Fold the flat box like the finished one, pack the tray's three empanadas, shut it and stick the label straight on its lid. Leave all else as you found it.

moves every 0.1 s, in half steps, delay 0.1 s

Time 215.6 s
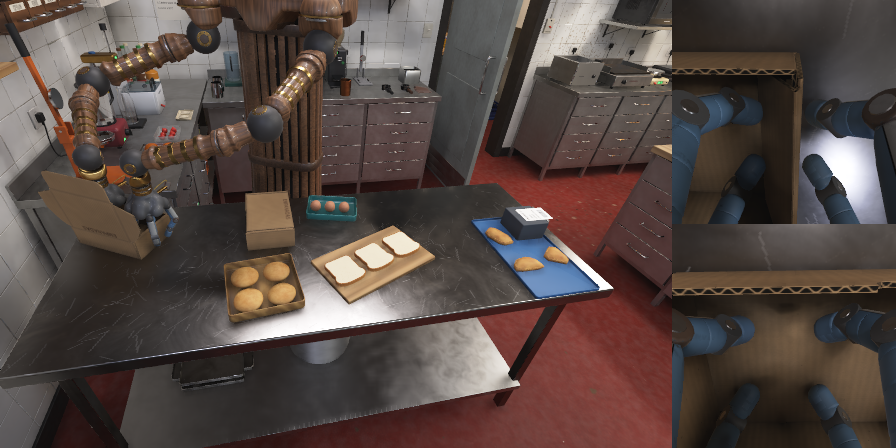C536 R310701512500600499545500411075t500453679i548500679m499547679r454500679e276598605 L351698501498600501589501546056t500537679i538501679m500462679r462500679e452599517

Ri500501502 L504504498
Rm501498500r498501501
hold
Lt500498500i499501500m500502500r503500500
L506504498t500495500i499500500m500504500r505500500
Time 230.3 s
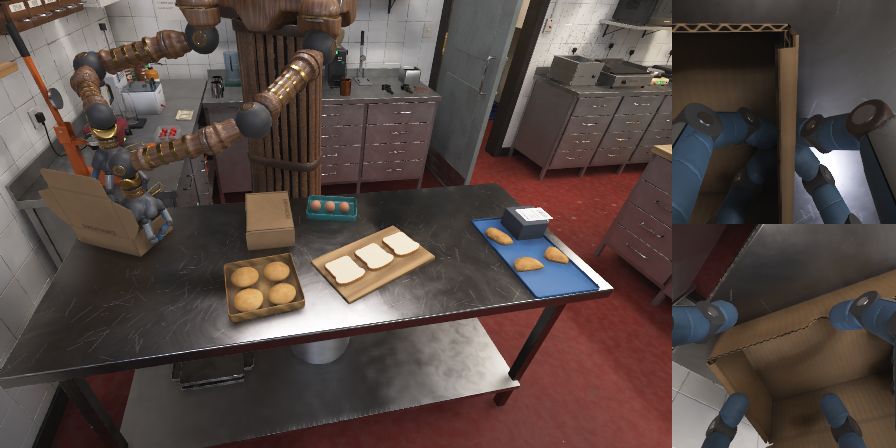C536 R317675531499600492509492401113t500433679i566500679m500566679r434500679e267590627 L350698496507600498589494546017t500519673i518498671m502482671r486503671e444597520

R522502562495534498500t500483500i519500500m500519500r481500500 L501498502497500493500t500507503i510500504m500490504r492499503
R527504563495532498500t500482500i519500500m500519500r481500500 L503498501497500493500t500508503i507498505m501493505r489501504
R537506560496528500500t500486500i515500500m500515500r485500500 L502498504496500491500m500495504r490502504
R547508554496524500500t500491500e508528529 L501500502496500486500m500495502r494501502
R551510543496514502500 L500500500496500484500t500498500i499500499m499502499r503500499
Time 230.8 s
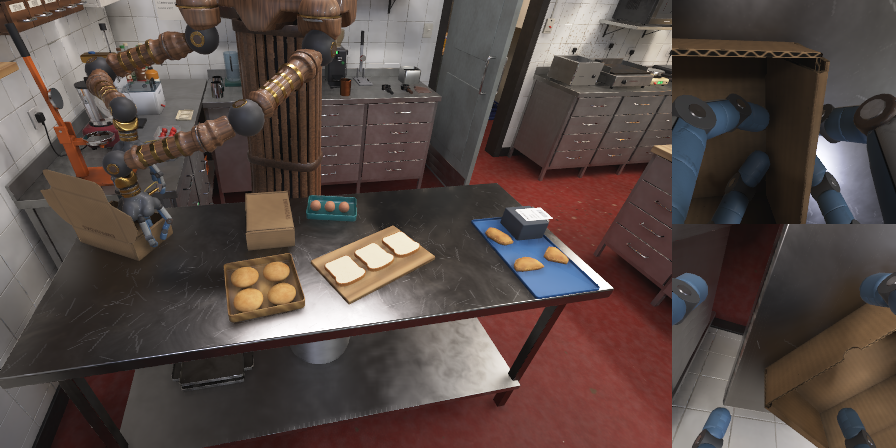C536 R324676548497599487477487404169t500406679i594500679m500594679r406500680e267598642 L350698496515599495588489546043t500531678i532500678m501468679r470500678e437596522

R554512534498506501500 L501498502494500485500t500492497i491500495m499511495r513500495
R558514530498502501500 L499498503493500483500t500484493i478500489m499523489r525500488
R561514526498500501500 L499498503495500483500t500476487i468500481m500533481r532500480
R565514520 L500498504496500484500r526499483
R573514512498500501500 L502498504495500489500t500486492i478502486m499522487r520496488
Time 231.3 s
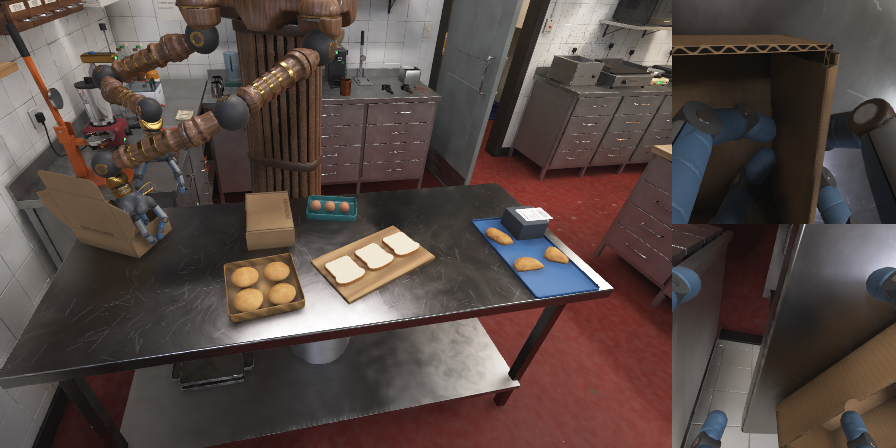C536 R339680557495599484470483406176t500402679i598500679m500597679r403500679e271606643 L350698496530595491585477547018t500518673i519499672m501481672r485503671e423596532

R589514499e527544432 L503498503495500493500t500489494i481504489m497517490r516494491
R592512487e534544416 L503500501t500492496i486505492m496513493r512494494
R576510480 Li486505492m496512494r512493494
R553506477498498501500 Lt500495497i490506495m496508496r508493496
R534502477 Lr508492496
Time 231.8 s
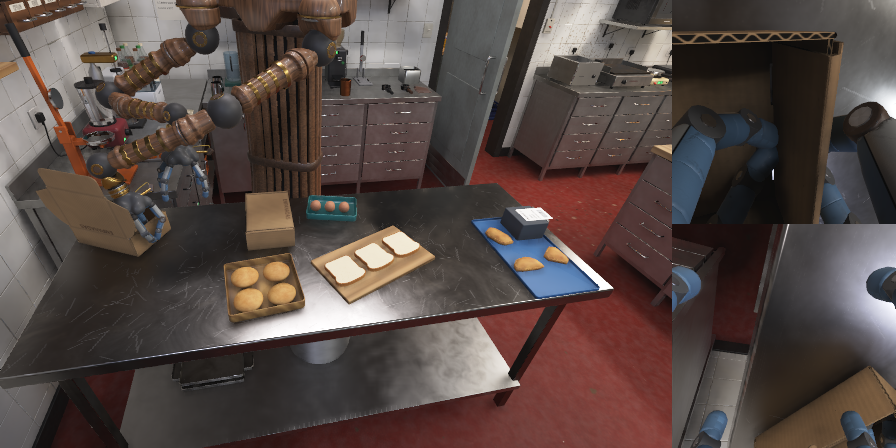C536 R361683556494598483470482406176t500402679i598500679m500597679r403500679e279618625 L350698496535593489584474548012t500516673i516498672m503484672r487504671e418597537

R522500480496500500500 L502498506i490507494
R517502480 Lm495508496
R516502480496500502500 Li490508494r509491495
R511500489 Lt500492495i487508492m495510494r512491493
Lt500493496i489509493m495509495r510491494
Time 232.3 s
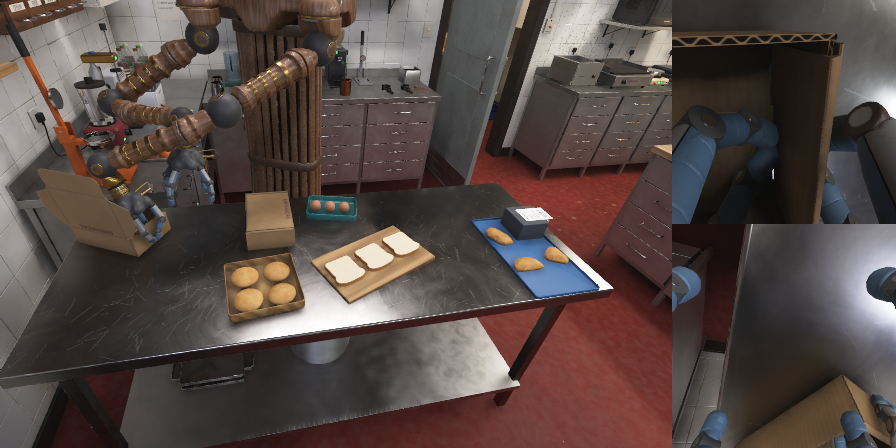C536 R367684549494598481470480407176t500402679i598500679m500597679r403500679e283621617 L349698496535593488584474548013t500517673i516498672m503484672r487503672e418597537

Lt500491494i485509491m494512493r513491492
Lt501493496i488509493m494509495r511490494
Lt501491494i486510491m494512493r513490492
L505498502t501488492i482510488m494515490r517490489
L508496503t501487491i480510486m494517488r519489487
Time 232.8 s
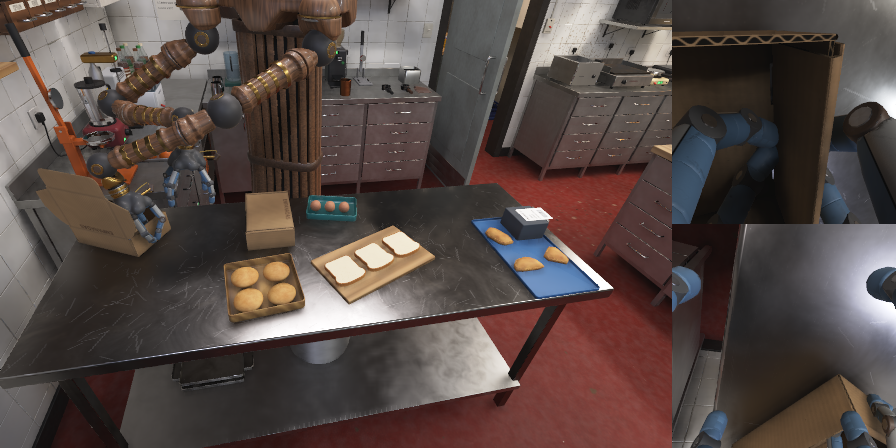C536 R367684549494598480470479407176t500402679i598500679m500597679r403500679e284622616 L349698496535593489584474548013t500516673i516498672m503484672r487503672e418597537

R503498503 L509496505t501487491m494517489
Lt501487491i480511486
L506496504t501487491m493517489
Lt501487491i480512486r518488487
Lt501487491
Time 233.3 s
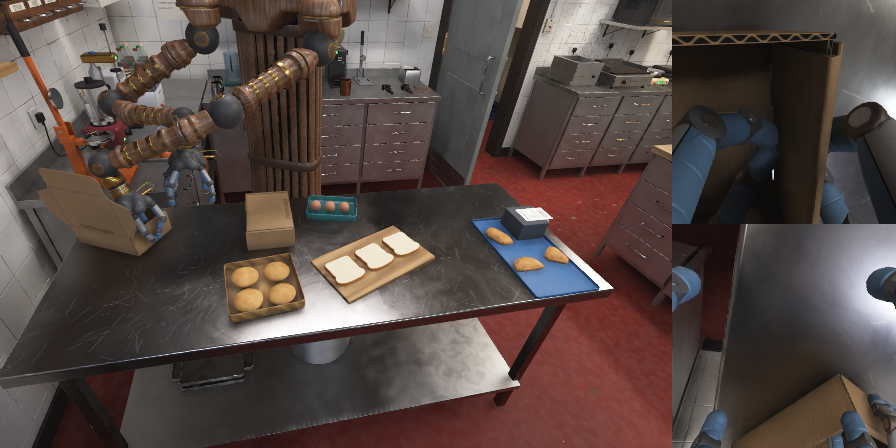C536 R367684549494598480470479407176t500402679i598500679m500597679r403500679e284622616 L350698496535593488584474548012t500516673i516498672m503484672r487503671e419596535

R499500494 L505500502t501487492r518487488
R491500469498502501500 L503504503
R484500448496504502500e501492482 L503508503
R483504444494504502500e501492482 L503508501t501487491i480514486m492516490
R487510453494502502500e503496488 L504506500
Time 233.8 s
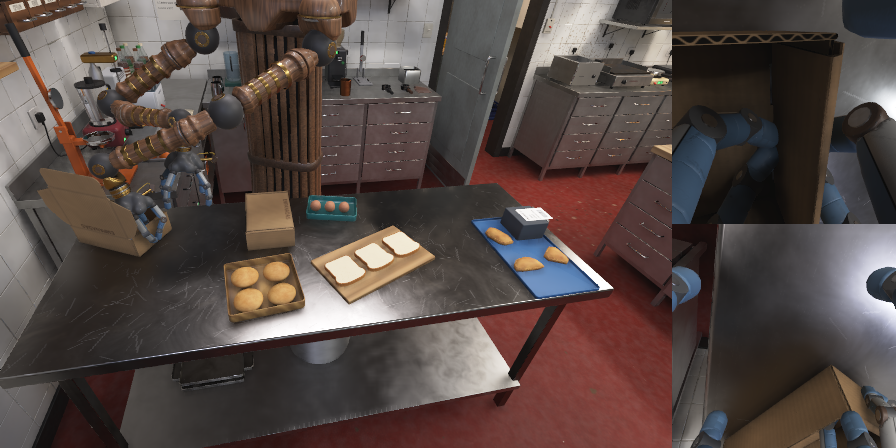C536 R365684542493598479469478407176t500402679i598500679m500597679r403500679e284621614 L350699497535593489584474548012t500516673i516498672m503484672r487503671e419597536

R495516472e503504497 Lt501487491r518486487
R498518490e503504501 L504498505
R502518499500500500500e501504502
R501518502504500498500r500500499 Lt501487491i480516486m491516490r518485487
R501522502507500497500 Lt501487491i480516485
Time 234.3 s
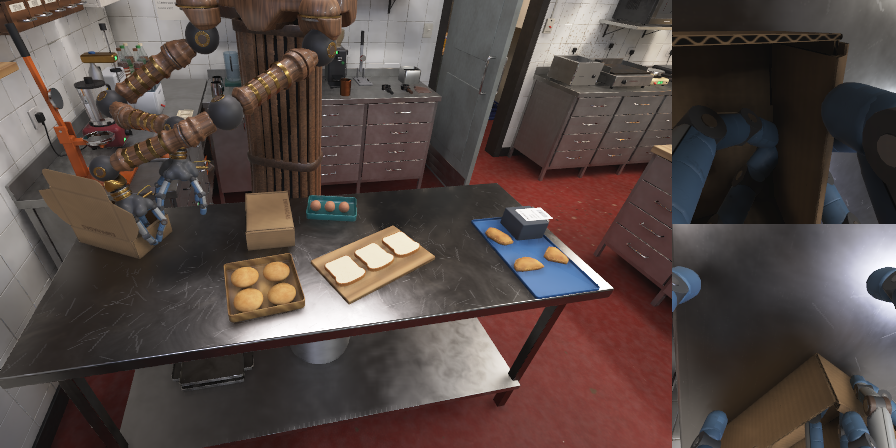C536 R363688535492597476469475408177t500402679i598500679m500598679r403500679e285621613 L350701496535593488584475548012t500516673i516498672m503484672r487503672e418598537

R501524502509500496500 Lt501487491i480517485
R500522500512500497500m500495502 Lt501487491r519485487
Rm500491503 Lt501487491
Rm500489504 Lt501486490i480518485m490516490r519484486
Rm501488504 Lt501486490
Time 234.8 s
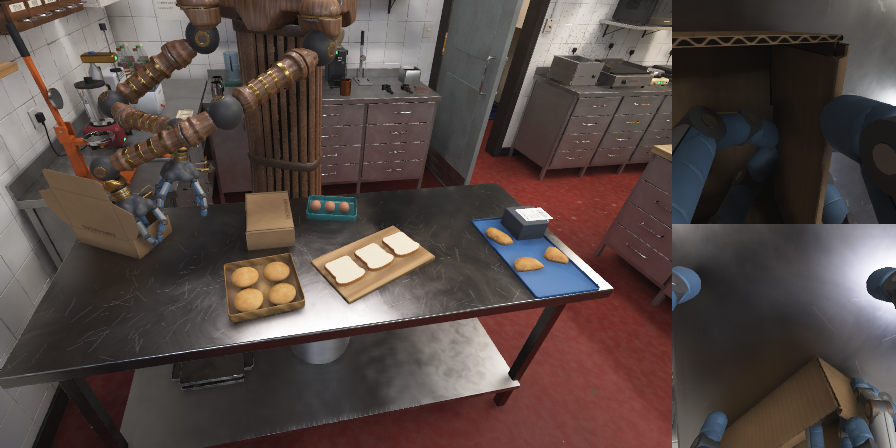C536 R363690535492596474469473409183t500402679i598500679m500605676r403500679e285622614 L350701496535593488584475548012t500516673i516498672m503484672r487503672e418598537

Rm501487504 Lt501490493i484518488m490512493r515483489
Rm501486505 Lt501494496i491515493m489505497r509485494
R501518502m501485505 Lt502497498i495513497m489500500r504487497
Rm501484505 Lt502499499i499511499m490498501r501489499
R499520503m501482505 Lt501501500i501510500m491497502r499490500
R499522503m501481505 Lt501502501i502509501m492496502r498491501
Rm500480505 Lt501502501i502508501m494496502r499493501
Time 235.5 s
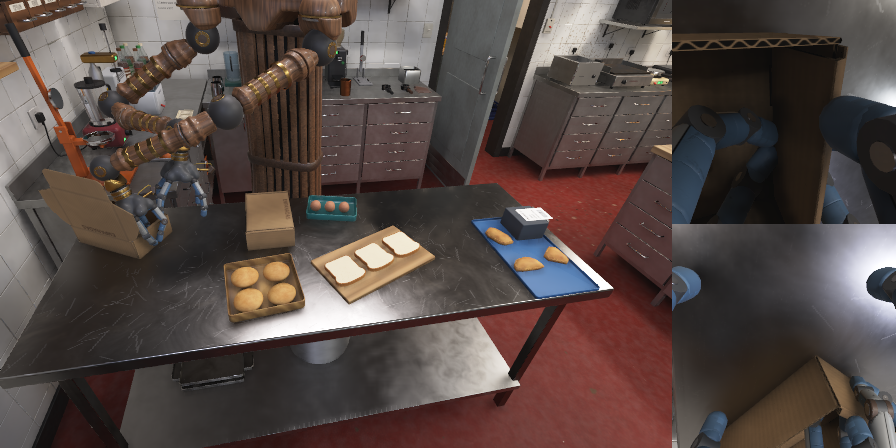C536 R363690535491596473469472409183t500402679i598500679m500604677r403500679e285622614 L350701497535593488584474548017t500517674i518498673m501481673r484501673e418598537

Rm500478506 Lt501502501i502507501m495496502r500495500
Rm500477506 Lt501502501i501506500r500496500
R501520502m500476506 Lt501502500i501505500m496497501
R501520502m500475506 Lt500502501i501500500m500499500r500501500
Rm500474506
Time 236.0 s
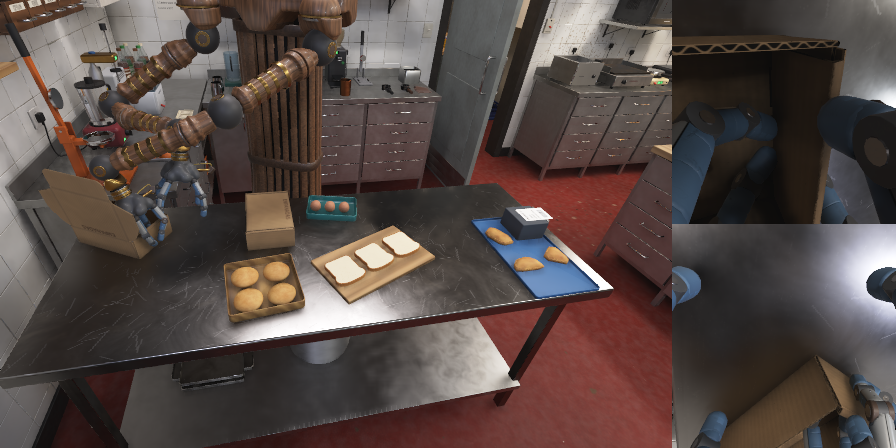C536 R363690535491596472469471410182t500402679i598500679m500604677r403500679e285622614 L350700497536593489584474548022t500521675i521500675m500479675r481498675e418598538

Rm500473505 Lt500501501i501500500
Rm501472505
Rm501472505 Lt500499500i499500500m499501500r501500499
Rm501471505
Rm501470505 Lm499500500r501500500
Rm501469505 Lm499500500
hold
Rm501468505
Rm501467505
hold
Rm500466505
Rm500465505
hold
Rm500464504
hold
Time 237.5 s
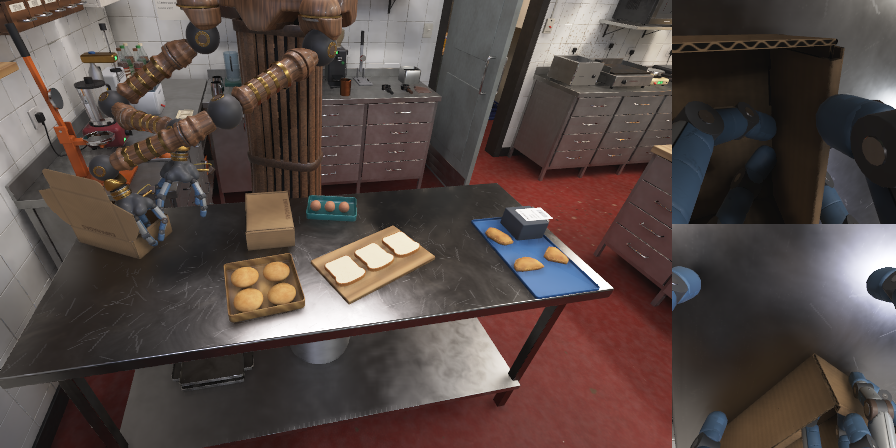C536 R363690534491596472469471410179t500402679i598500679m500601678r403500679e285622614 L350700497536593489584474548023t500521676i522500675m501479675r481500675e417598538

Rm501463504
hold
Rm501463504
Rm500462504
hold
Rm500461504
hold
Rm500460503
hold
Rm500459503
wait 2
Rm500459503
hold
Rm500458503
hold
R502526510521500493500
R501530508524500494500m500457503
hold
R502500499500500500500
